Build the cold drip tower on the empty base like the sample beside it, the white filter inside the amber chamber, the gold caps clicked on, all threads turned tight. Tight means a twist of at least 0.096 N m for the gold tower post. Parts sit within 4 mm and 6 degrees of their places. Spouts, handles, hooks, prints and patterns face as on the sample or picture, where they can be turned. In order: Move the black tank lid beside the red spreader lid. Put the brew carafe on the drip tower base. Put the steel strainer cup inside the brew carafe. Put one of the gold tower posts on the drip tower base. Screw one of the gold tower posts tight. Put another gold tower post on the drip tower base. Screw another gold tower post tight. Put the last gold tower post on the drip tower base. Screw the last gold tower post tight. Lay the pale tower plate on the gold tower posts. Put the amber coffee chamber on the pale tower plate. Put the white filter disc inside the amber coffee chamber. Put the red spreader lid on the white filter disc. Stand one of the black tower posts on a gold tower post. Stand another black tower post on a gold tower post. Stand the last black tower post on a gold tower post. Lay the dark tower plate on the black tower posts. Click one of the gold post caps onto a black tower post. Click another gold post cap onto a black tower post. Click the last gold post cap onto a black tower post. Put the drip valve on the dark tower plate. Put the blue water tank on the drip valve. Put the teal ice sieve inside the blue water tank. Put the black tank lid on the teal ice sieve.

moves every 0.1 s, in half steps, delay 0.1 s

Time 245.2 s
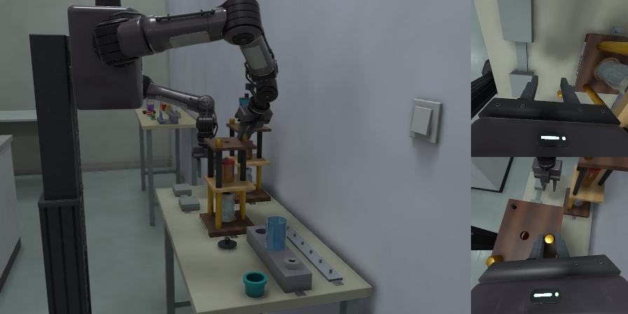C513 R509572622470580551586500550022e503483521 L474625687500600500597500526045e404536700

R497498497
R496498496
hold
hold
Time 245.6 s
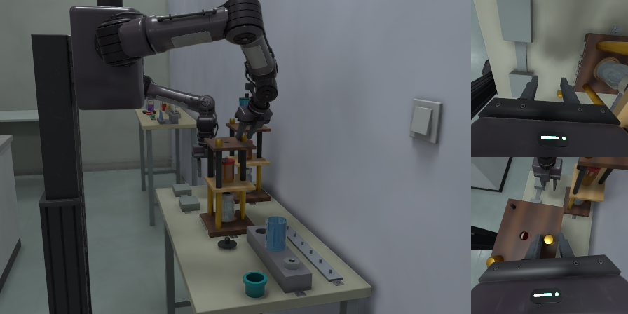C513 R509572622470581551587500550033e503482521 L473625687500600500597500526045e403535700

R498496496 L497500497500498500500
R500486494499502501500 L500502492499488499500
R500474492497506500529 L502504483496476499500
R501460476496520496500 L505510469494458497500
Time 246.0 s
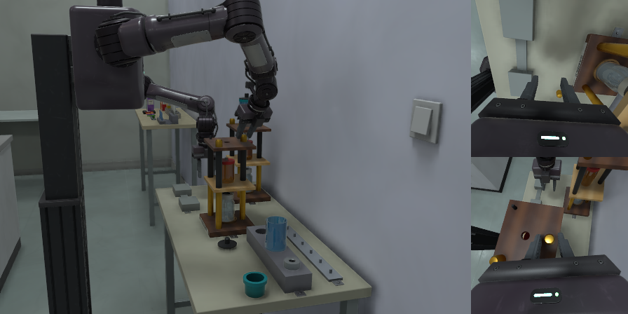C513 R509569622471581550588501548033e503481520 L474626685501600498594500535045e403536699

R503452456491536495500 L509514456494438497500
R507458426487554496500 L516516446493422493500
R509474404482568496500 L523518441493412490500
R509504392479578499500e473486433 L534520447493408490500
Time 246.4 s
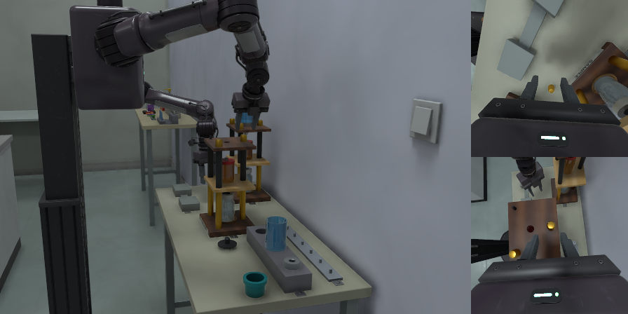C513 R511561604498588548600501504062e498475503 L478630673509600495554499584045e402543695

R509530392479582502500e479496452 L543520455494406489500
R509556395478584506500 L547522468497410489500
R507572402478584509500 L547522476500418489500
R502584408478584512500 L539520485500434492500
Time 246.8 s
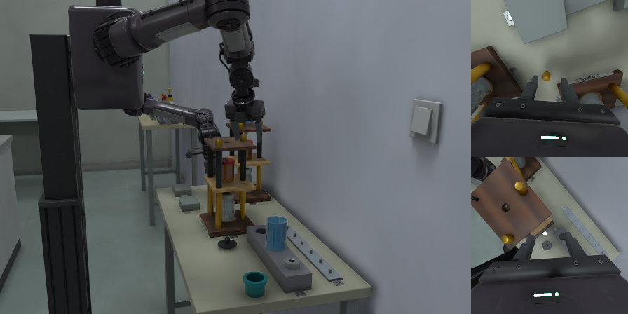C513 R513572584516594530586501450062e495477495 L488635667517599501497499600045e403552685

R499588414482584513500 L529518489500452492500
R498592418485584516500e515536514 L517514494500474494500
R495592421488584519500 L506508497500490497500
R495590421491584521500 L501502501501496499500
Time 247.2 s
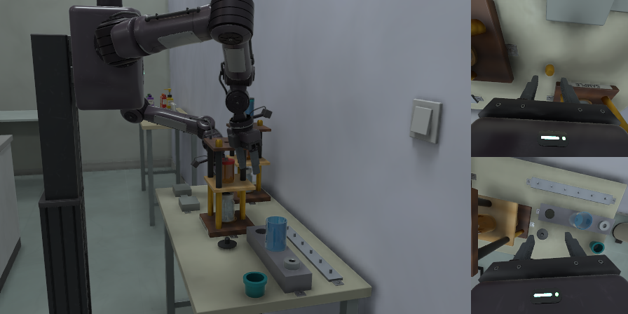C513 R513592566516598508539501408062e498486497 L492638666520598505474500596045e404556681

R492588421493582521500e497564480
R494576425498572517500e486562465
R494562434500558514500
R495542453502540510500
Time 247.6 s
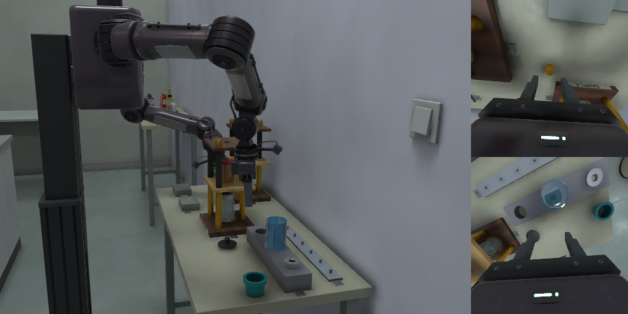C513 R512609550503600500485500401062e495498490 L492638666520598506473500596045e404555681

R496524472500522506500
R500510489500510503500
hold
hold
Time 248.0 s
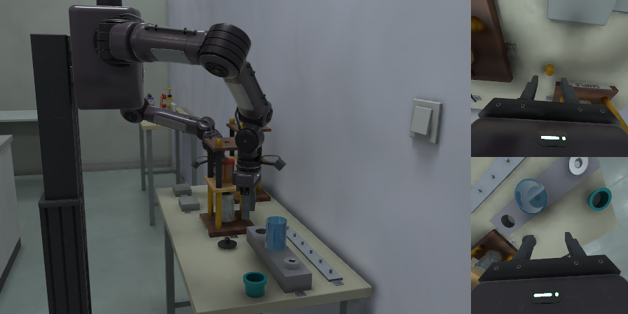C513 R512613546500600500474500403062e494500489 L492638666520598506473500596045e404555681

hold
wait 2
L499506499
L499516499
L499526499
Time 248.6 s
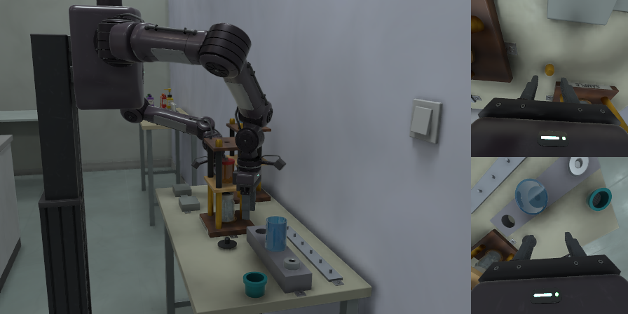C513 R512613546500600500475500403062e494500489 L492640665520598506473500596045e404555681

L499532499500502500500
L499532499
L497530500500500500466
L497520500
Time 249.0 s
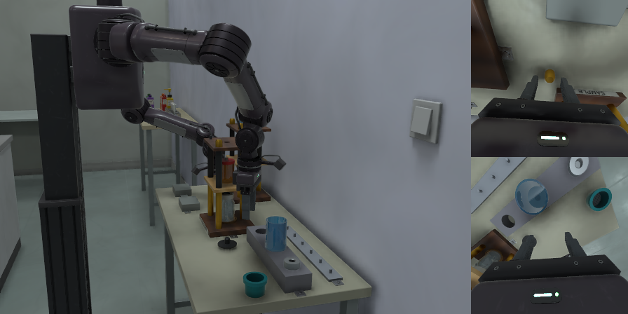C513 R512613546500600500475500403062e494500489 L493646665520598505474500597045e405556680

L499508499
L499502499
hold
hold
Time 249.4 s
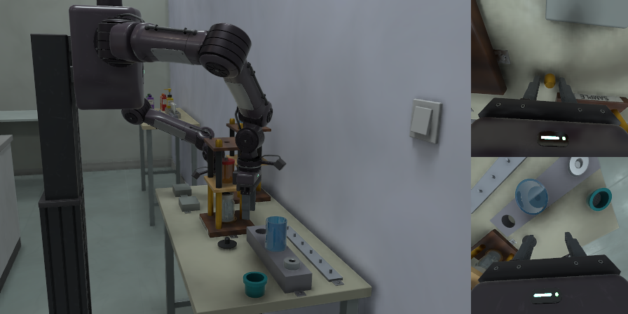C513 R512613547500600500475500403062e494500489 L493649665520598506474500596024e405556679

hold
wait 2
L499494501
L499488501
L497478500
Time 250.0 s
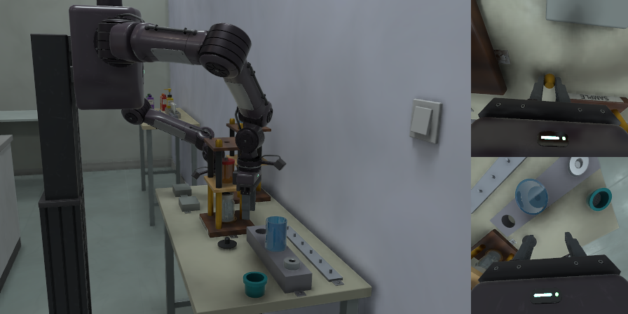C513 R512613546500600500475500403062e494500489 L493648665520598506474500596022e405556680

L499464499
L499442499
L497422497
L496404496
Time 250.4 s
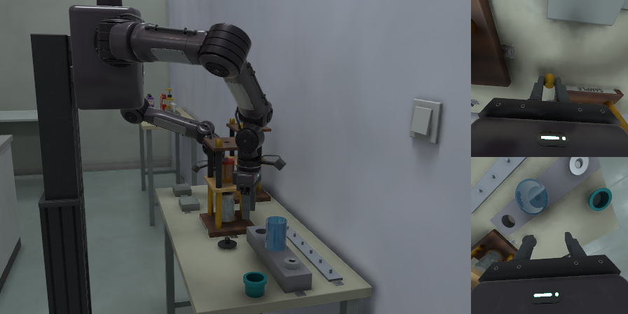C513 R512613547500600500475500403062e494500489 L492638665520598506474500596022e403556681

L497394494e517500502
L497398494e533492512
L501406493500502500500e546460544
L503406489500508500500e560408585
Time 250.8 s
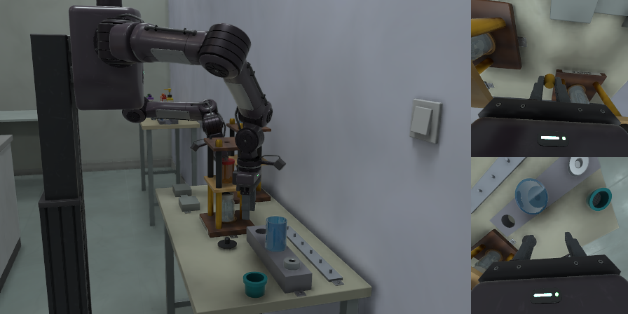C513 R512613546500600500475500403062e494500489 L492616664521598506474500597022e408552685

L495404487499516501500e563372599
L488402486499522501500e556364581
R496498499 L485398478500534503500e545376557
L484394468500548503500e535388539
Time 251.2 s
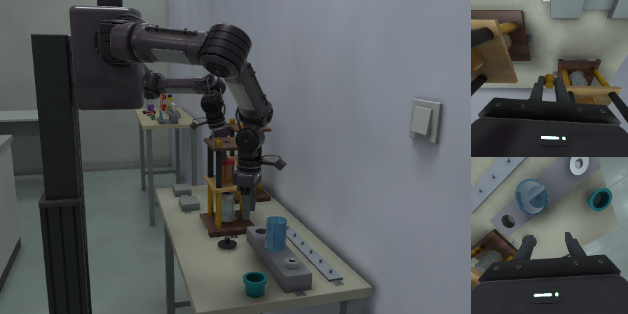C513 R512613547500600500475500403062e494500489 L492595661522598503488499599022e419524703

L482396455499558501500e529398525
L479400444499562501500e533402512
L476414430500564503500e540420502
L472432419500562503500e546438492
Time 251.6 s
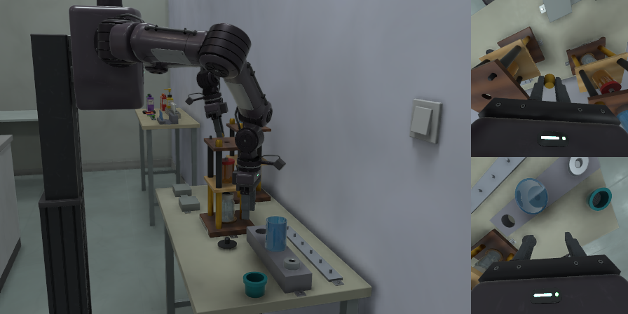C513 R511613547500600500475500403062e494500489 L488573650520598494531499595022e425504707

L471456417499556501500e546450486
L473478424500548500500e545460485
L479496441500534500500e536468485
L485506461499522501500e525480491
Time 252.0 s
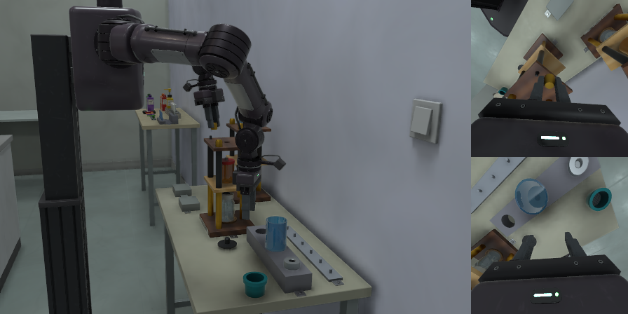C513 R512613546500600500475500403062e494500488 L482566632516598487567499575022e434495704

L490508479497512500500e511486491
L494508492e504488496
Le501496499
hold
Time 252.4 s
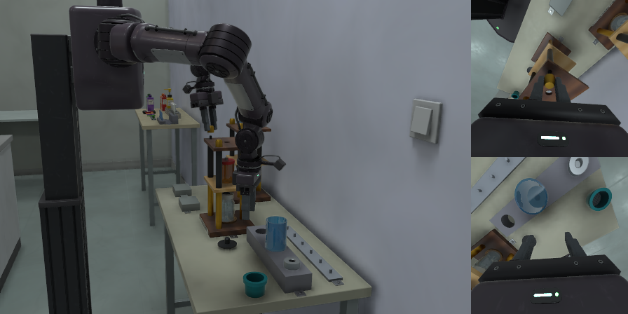C513 R512613546500600500475500403062e494500488 L481567630515598485571500571022e435492703

hold
hold
hold
hold
hold
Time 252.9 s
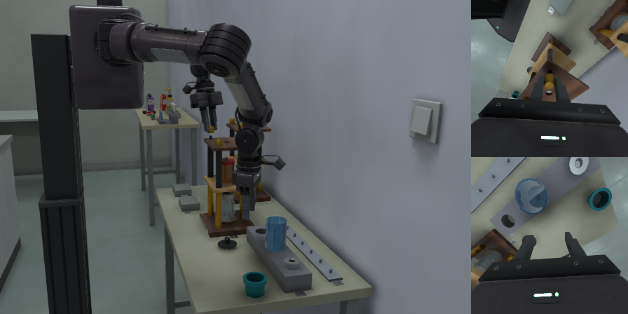C513 R512613546500600500475500403062e494500489 L481568630515598485570500571022e435492703

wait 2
L499502499
L499504499e506492494
L497510500e503488497
L497514500e501494499
L497518500
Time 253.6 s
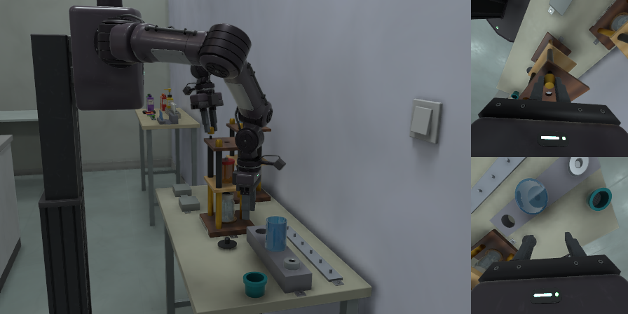C513 R512613546500600500475500403062e494500488 L481569630515598485570500571022e436491703

L499518499
L497520500
L497518500
L497516500
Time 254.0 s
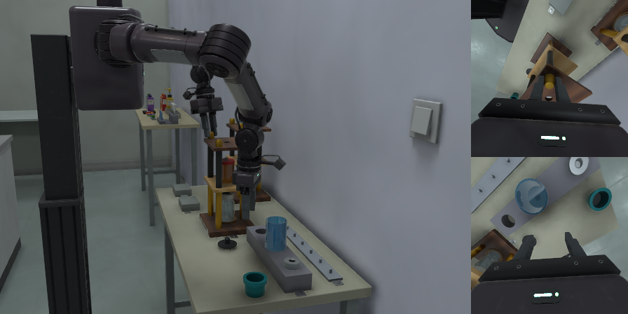C513 R512613546500600500475500403062e494500488 L481573629515598485570500571022e436493703

L497520500
L497524500
L499526501501500501500
L497526503
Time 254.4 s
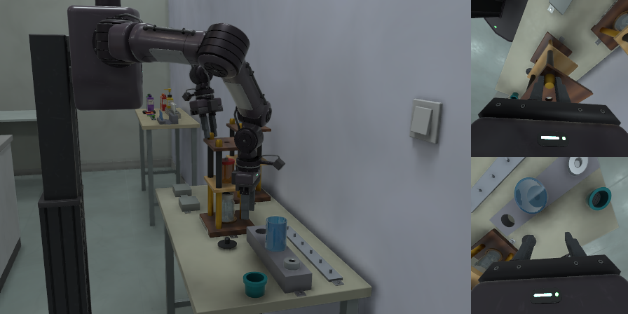C513 R511613546500600500475500403062e494500489 L481573629516598485570499571022e436493703

hold
hold
L494512503
L494502503502500504511
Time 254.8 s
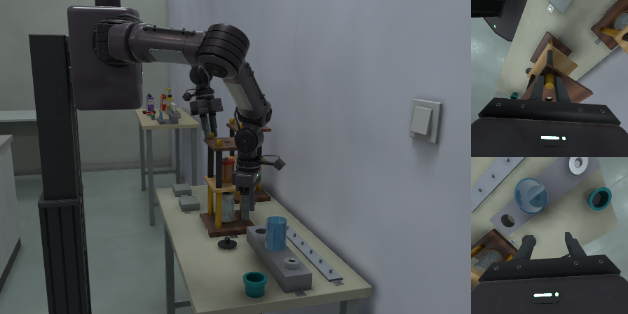C513 R511613546500600500475500403062e494500489 L481573629516598485571499571022e436493703

L496498502
hold
L496498499501500499500
R496498496 L496496499
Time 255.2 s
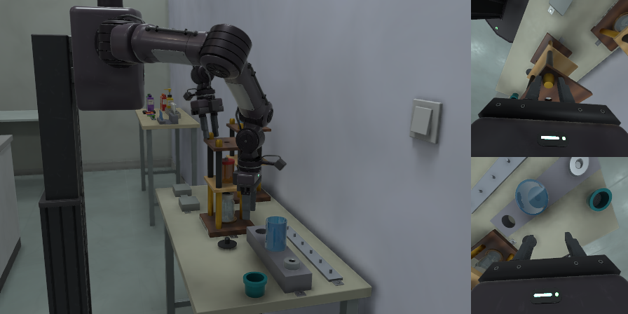C513 R512613546500600500475500403062e494500488 L481573629515598486571500571033e436493703

R498502487 L494486500
R501504473 L493474504501502501540
R503510450 L485468516501506501540e482472508
R510514432e468510456 L472468526503510503540e468464514
